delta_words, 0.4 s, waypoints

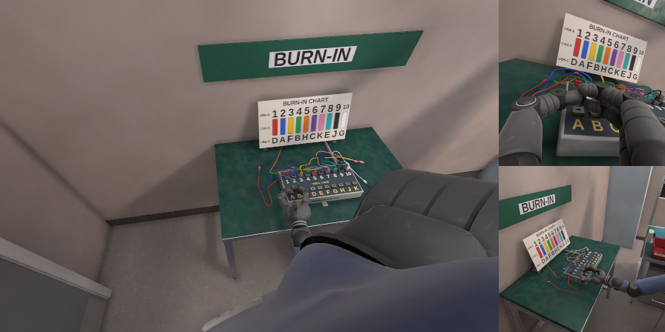R 191 860 586, -2 9 100, 98 -19 4, 0, tips 0 -11 158, 15 3 158, -15 14 163. Base. Head -35 50. Camera 953, 0 77 64, 100 0 0

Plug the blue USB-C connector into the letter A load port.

R left 2 down 4 near 1 tipaway 1 cw 4 tipright 2t500505497i500499499m500490494 B500500500 E501500
